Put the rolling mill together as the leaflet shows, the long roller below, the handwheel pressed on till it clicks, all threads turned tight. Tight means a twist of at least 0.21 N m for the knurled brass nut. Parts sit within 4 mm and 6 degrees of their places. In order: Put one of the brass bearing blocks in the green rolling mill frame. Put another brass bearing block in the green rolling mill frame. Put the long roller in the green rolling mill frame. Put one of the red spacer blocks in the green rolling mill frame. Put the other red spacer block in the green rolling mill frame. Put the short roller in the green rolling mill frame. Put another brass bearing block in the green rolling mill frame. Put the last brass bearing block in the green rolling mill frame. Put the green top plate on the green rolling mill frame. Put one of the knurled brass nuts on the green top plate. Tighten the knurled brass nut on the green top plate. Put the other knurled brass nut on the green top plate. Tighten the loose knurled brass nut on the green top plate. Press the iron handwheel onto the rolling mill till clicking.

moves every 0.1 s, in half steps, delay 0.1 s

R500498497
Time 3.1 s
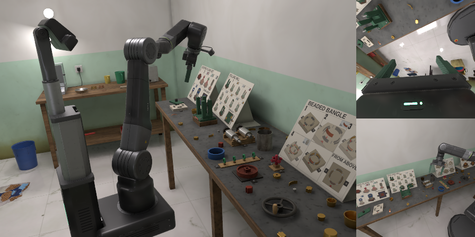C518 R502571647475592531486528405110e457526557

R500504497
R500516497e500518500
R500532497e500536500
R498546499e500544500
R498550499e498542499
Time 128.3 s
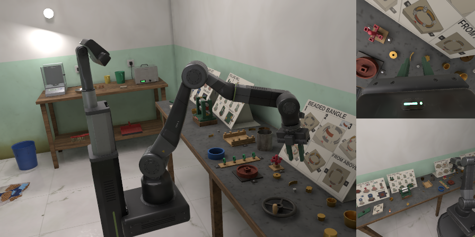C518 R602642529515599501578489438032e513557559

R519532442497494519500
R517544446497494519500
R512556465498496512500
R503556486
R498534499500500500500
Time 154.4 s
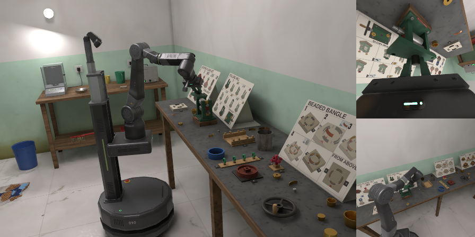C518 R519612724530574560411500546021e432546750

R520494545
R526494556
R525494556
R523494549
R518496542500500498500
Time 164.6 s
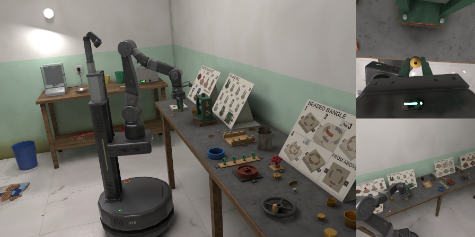C518 R490641734508600497542494410028e411541767

R536442515488482469500
R538446516486482469500
R540446516486482469500
R539446518485482471500
R539446518487482475500
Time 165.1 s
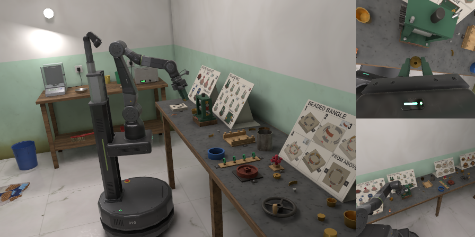C518 R501624738539591488552468421028e394541769

R537454518489482484500
R533464517491482494500
R531474520495482507500
R530480522498482518500
R528484522501482527500
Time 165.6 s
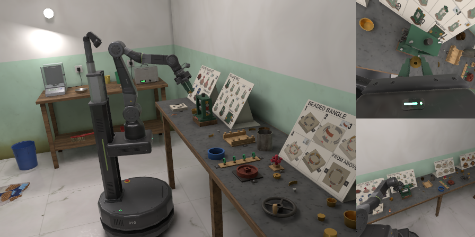C518 R509616743544589489562461432028e394541768

R527488520502482533500
R525490519503482535500
R523492519504482533500
R519492518504482531500
R517496518504484531500
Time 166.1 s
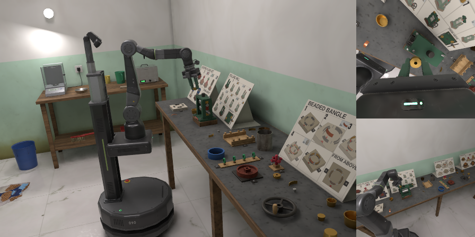C518 R516613749514599496582486445028e418541768

R513506515505488525500
R508516510505492517500
R502512502502496509500
hold
hold
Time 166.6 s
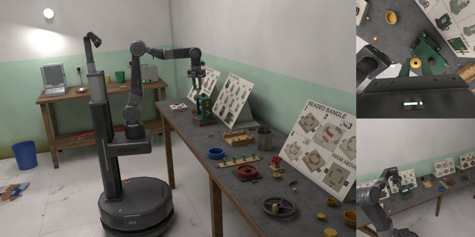C518 R518615751500600500587500450028e428543768

hold
hold
R500512502
R499524504
R497524504
R498516502
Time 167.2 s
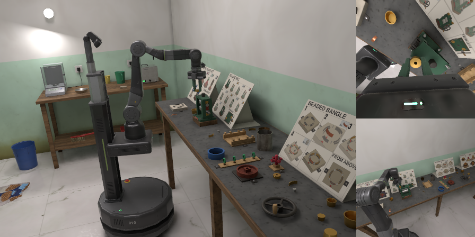C518 R518619751500600500587500450028e429543768

R498512500
R498514500
R498514500
R500510500
R500506500
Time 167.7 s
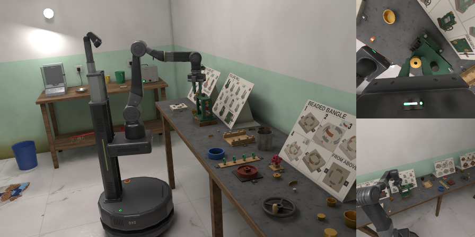C518 R518622751500600500587500450028e430543768

hold
hold
R500504502500544500500
R500504502500588500500
R500504502500606500500
R500504502500608500500
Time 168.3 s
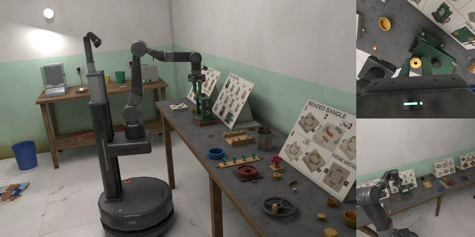C518 R518622751500600500560500420028e430543768

R498504502500610500500
R498504502500610500500
R497504504500608500500
R497504504500608500500
R497504504500608500500
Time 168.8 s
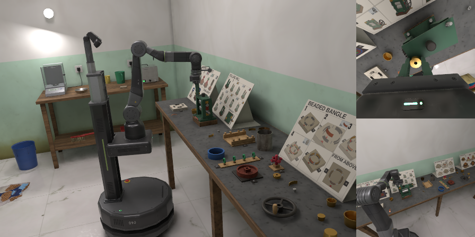C518 R518622751500600500475500403028e430543767

R499504504500610500500
R499504506500610500500
R499502506500608500500
R499502506500608500500
R499502506500610500500
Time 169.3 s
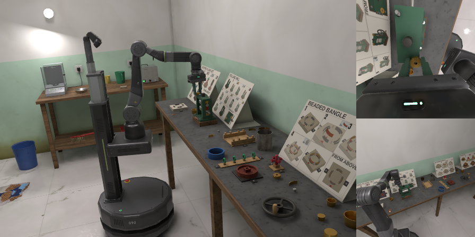C518 R518622750500600500405500468028e430543767

R501502506500610500500
R501502506500608500500
R501502506500608500500
R501502506502608500500
R503502507502608500500
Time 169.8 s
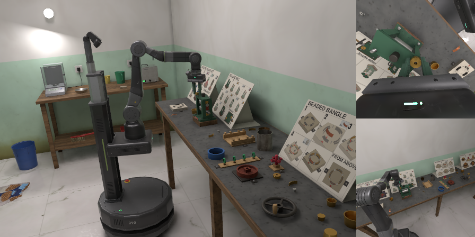C518 R518622750500600500421500562028e429543767

R503502505500602500510
R503502505500566500507
hold
hold
R502500502500494498500
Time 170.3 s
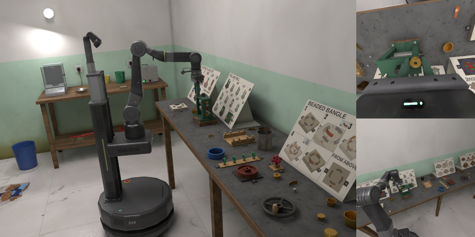C518 R518623751500600500478500597037e430543768

R498498502500454498500
R496498499500412500500
R498500500500392500500
R500500500500388500500
R498500502500386500500
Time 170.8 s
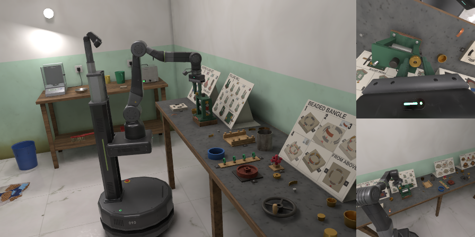C518 R518623751500600500432500573035e430543768

R498498500500386500500
R498498500500388500500
R498500500500388502500
R498500502500386502500
R500500500500386500500
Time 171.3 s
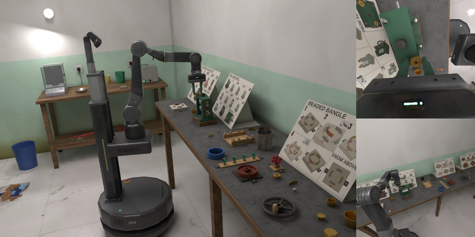C518 R518623751500600500403500478035e430543768

R498498500500388500500
R498498500500388500500
R498498500500386500500
R498500500500386500500
R498500500500388500500
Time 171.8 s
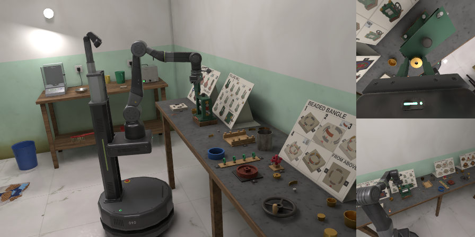C518 R518623751500600500481500402035e430543768

R500500502500388500500
R500498502500388500500
R498498500500386500500
R498498500500386500500
R498500500500388500500
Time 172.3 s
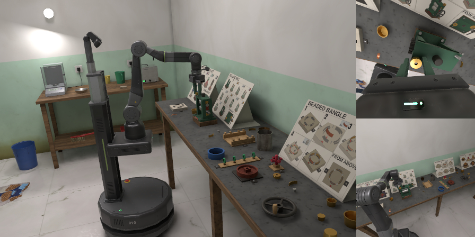C518 R518623751500600500568500426035e430543768

R498500500500388500500
R498500500500386500500
R498498502500386500500
R500498502500388500500
R500498500500388500500
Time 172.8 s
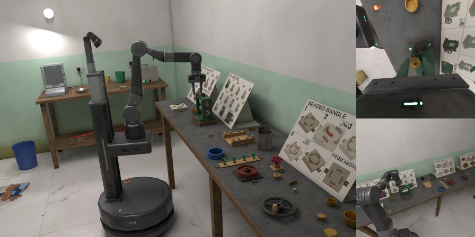C518 R518623751500600500595500532035e430543768

R498500500500388498500
R498500500500386498500
R498498500500394500500
R498498500500434500500
R498500500500476500500
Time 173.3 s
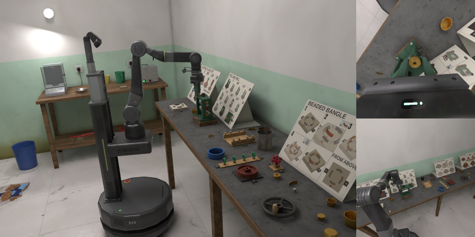C518 R518623751500600500526500596035e430543768

hold
R500500502500500500488
hold
hold
hold
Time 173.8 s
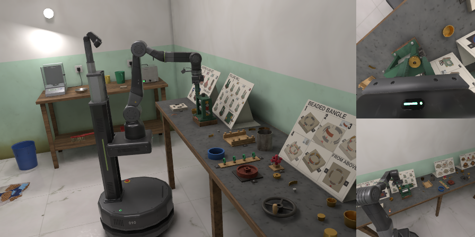C518 R518623751500600500522500598033e430543768

hold
hold
R499498504500546500492
R499498504500592500500
R499498504500612500500
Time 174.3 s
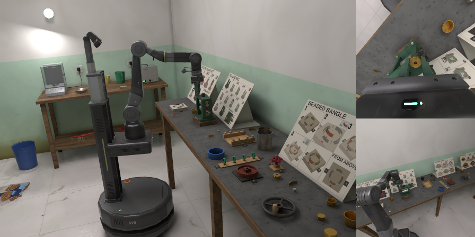C518 R518623750500600500543500590029e430543767

R499498504500614500500
R499498504500616500500
R499498504500616500500
R499498506500614500500
R501498506500614500500
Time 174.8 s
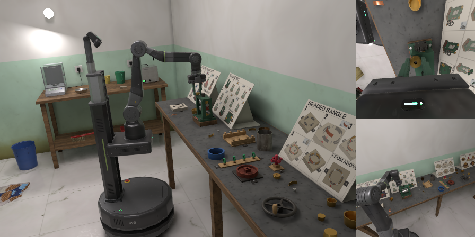C518 R518623750500600500600500498029e430543768

R501498506500614500500
R501498504500614500500
R501498504500614498500
R501498504500616498500
R501498504500616498500
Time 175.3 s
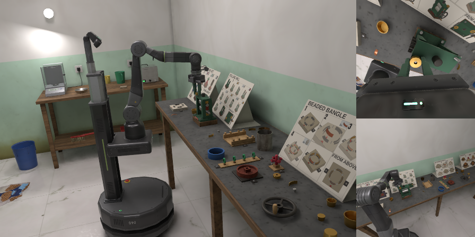C518 R518623750500600499549500413029e430543768

R503498505500614498500
R503498505500614498500
R501498504500614498500
R501496504500614498500
R502496502500614500500
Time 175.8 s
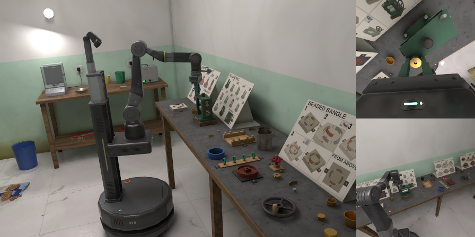C518 R518623751500600500459499409029e430543768

R502496502500616500500
R502496502500616498500
R502496502498614498500
R502496502498614500500
R502496502500614500500
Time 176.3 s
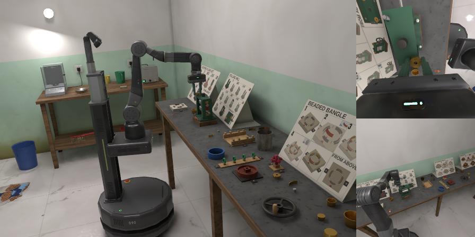C518 R518623751499600500400499500029e430543768

R502496502500616498500
R502496502500616498500
R500496502500614498500
R500496502500614498500
R500496502500608500510
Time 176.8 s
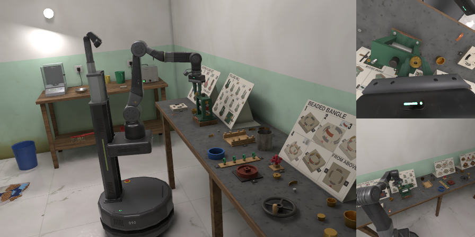C518 R518623751500600501450499586029e430543767

R500496502500568500506
R499496504498526498500
hold
R498498502500494500500
R498500500500454500500
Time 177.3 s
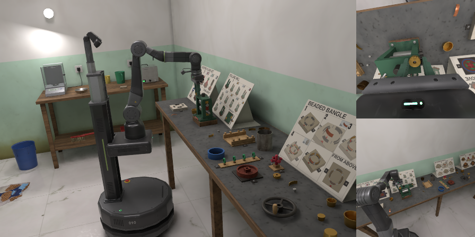C518 R518623751500600500477500597035e429543768

R500500500500412500500
R498498500500392500500
R498498500500388500500
R498498500500386500500
R498500500500386500500
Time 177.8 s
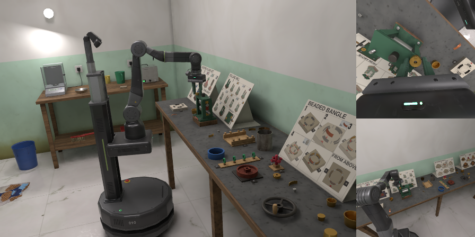C518 R518623751500600500412500548035e429543768

R500500500500388500500
R498498500500388500500
R498498502500386500500
R498498502500386500500
R500500500500388500500
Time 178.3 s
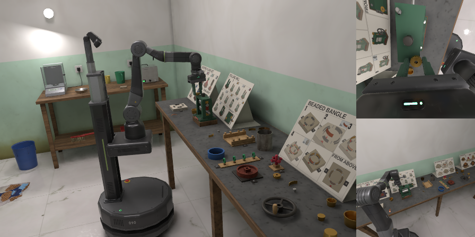C518 R518623751500600500420500440035e429543768

R500500500500388500500
R498500500500386500500
R498498500500386500500
R498498500500388500500
R498498500498388500500
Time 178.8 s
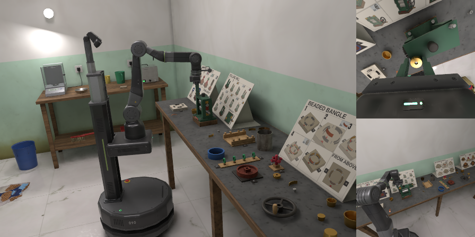C518 R518623751500600500512500401035e430543768

R498500500498388500500
R498500502500386500500
R500500502500386500500
R500498500500388500500
R498498500500388500500
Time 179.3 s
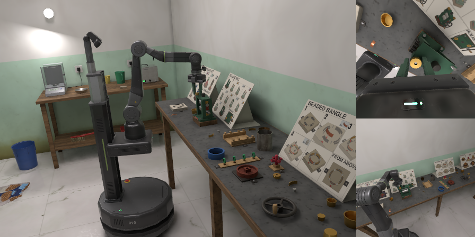C518 R518623751500600500592500460035e430543768

R498498500500386500500
R498498500500386500500
R498500500500388500500
R498500500500388500500
R498498502500388500500
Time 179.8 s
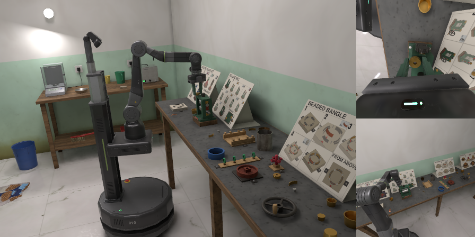C518 R518623751500600500581500559035e430543768

R500498502500386498500
R500498500500394498500
R498500500500434500500
R498500500500476500500
R498500500500496500500
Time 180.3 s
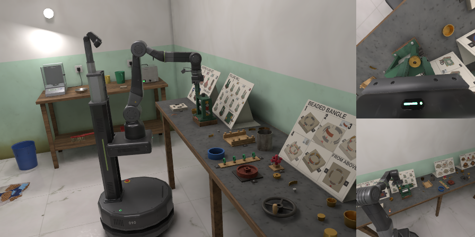C518 R518623751500600500523500597035e430543768

R498498500500500500488
hold
hold
hold
hold
hold
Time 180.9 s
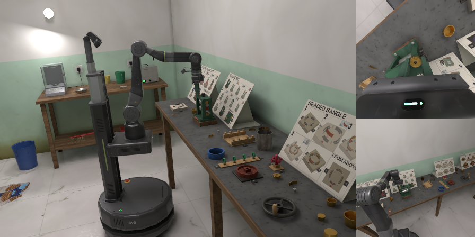C518 R518623751500600500522500598029e430543767

hold
R499500504500500500491
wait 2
R499500504500546500500
R499500504500592500500
R499500504500612500500
R499500504500614500500
R499498504500614500500
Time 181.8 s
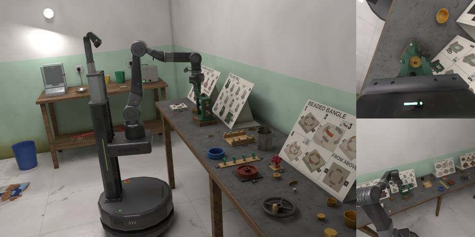C518 R518623750500600500576500566029e430543767

R499498504500614500500
R501498504500616500500
R501498504500616500500
R501498504500614500500
R501498504500614500500
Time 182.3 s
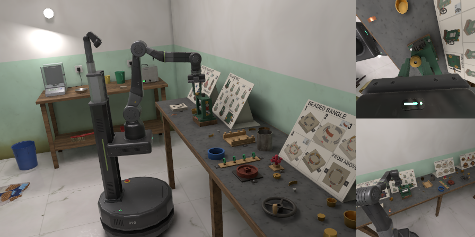C518 R518623750500600500597500477029e430543767

R501498504500614500500
R501498504500614500500
R501498504500614498500
R501498504500614498500
R501498504500616498500
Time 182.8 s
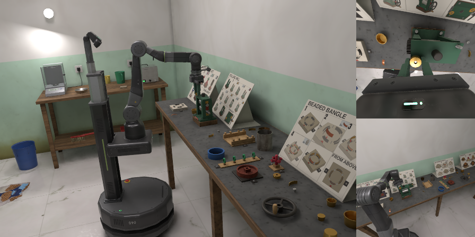C518 R518623751499600500520500402029e430543768

R501498504500616500500
R502498502500614500500
R502498502498614500500
R502498502498614500500
R502498502498614500500
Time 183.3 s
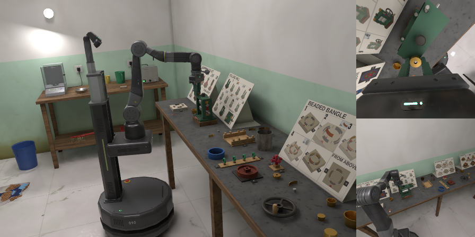C518 R518623751499600500425499434029e430543768

R502498502500614498500
R502498502500616498500
R502498502500616500500
R502498502500614500500
R500498502500614500500
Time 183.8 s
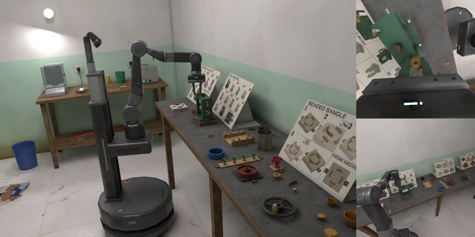C518 R518623751499600500405499531029e430543767

R500498502500614500500
R500498502498614500500
R500498502498606500510
R500496502500568500506
R499496504500526498500
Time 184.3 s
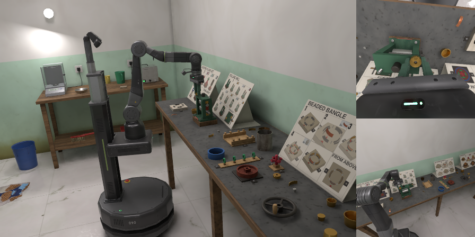C518 R518623751500600500473500596029e430543767

hold
hold
hold
R498500500500494500500
R498500500500458500500
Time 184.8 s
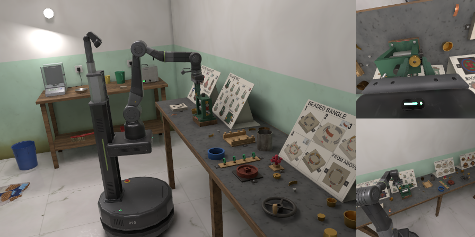C518 R518623751500600500478500598035e429543768

R498500500500418500500
R498500500500398500500
R498498500500396500500
R498498500500396500500
R500498500500396500500
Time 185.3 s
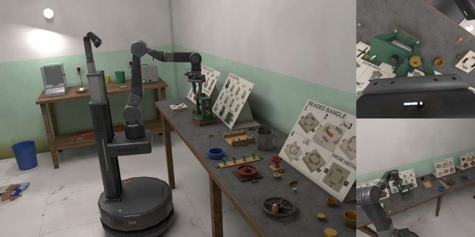C518 R518623751500600500415500553035e430543768

R500500500500394500500
R498500500500394500500
R498498500500396500500
R498498502500396500500
R498500502500396500500
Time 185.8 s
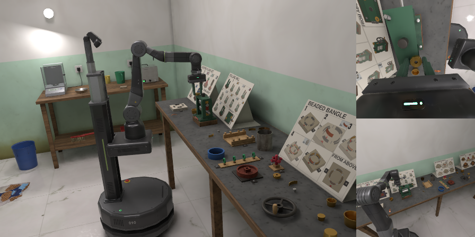C518 R518623751500600500405500470035e430543768

R498500500500394500500
R500498500500394500500
R500498500500396500500
R498500500500396500500
R498500500500396500500
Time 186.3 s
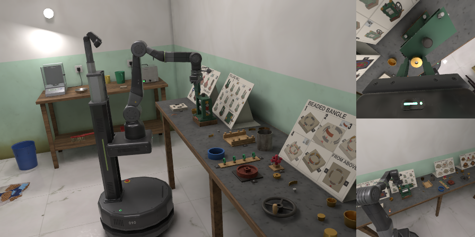C518 R518623751500600500471500404035e430543768

R498498500500396500500
R498498502500394500500
R498498502500394500500
R500500500500396500500
R500500500500396500500
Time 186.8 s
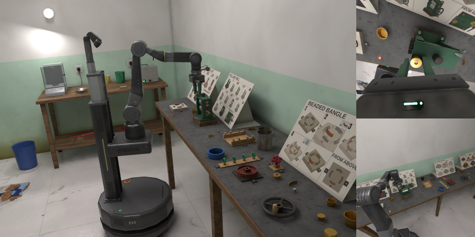C518 R518623751500600500570500428035e430543768

R498500500500396500500
R498498500500394500500
R498498500500402498500
R498498500500438498500
hold
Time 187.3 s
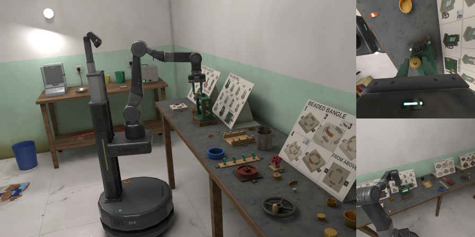C518 R518623751500600500599500511035e429543768

hold
R500500502500500500465
hold
hold
hold
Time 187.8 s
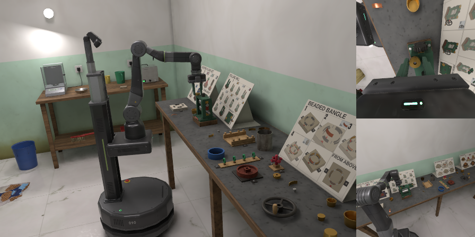C518 R518623751500600500599500516028e429543768

hold
hold
R502498500500508500500
R502498500500544500500
R502498500500582500500
R500498500500602500500
